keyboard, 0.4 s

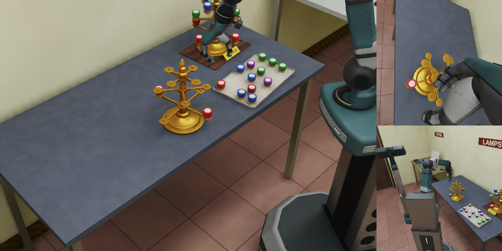R 108 899 1384, 37 93 7, -93 37 3, 46, tips 15 17 124, 24 77 126, 6 77 125. Base. Camera 1240, 0 66 75, 100 0 0

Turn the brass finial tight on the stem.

B 29 -1 -3.0
